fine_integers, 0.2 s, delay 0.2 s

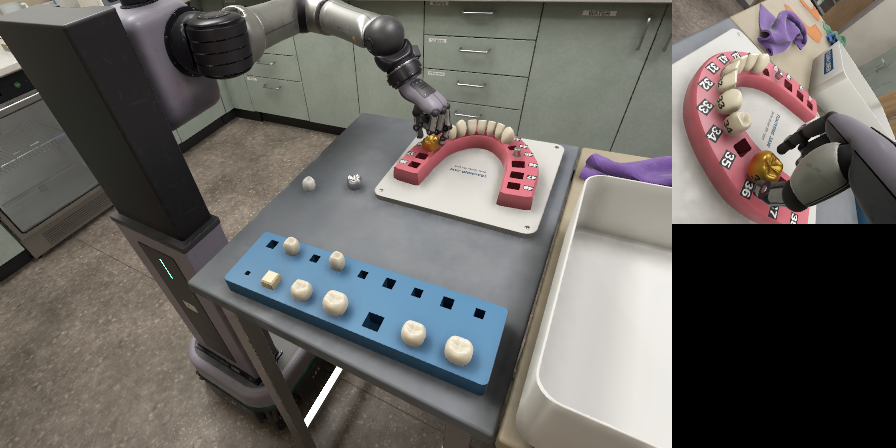R 217 -502 66, -2 0 -100, -23 -97 1, 23, tips 12 15 104, 12 63 106, 6 37 55, -9 35 49. Base. Camera -428 -746 477, 58 46 -67, 52 -84 -13
21738,-50162,6582,31139,-3618,-253,2292,1225,1456,10440,1240,6298,10567,559,3719,5458,-897,3470,4908,0,0,0

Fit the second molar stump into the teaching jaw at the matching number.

16272,-51280,10108,31164,-3338,-261,2193,1229,1624,10442,1239,6292,10554,558,3704,6149,-797,3370,5408,11,-4,1
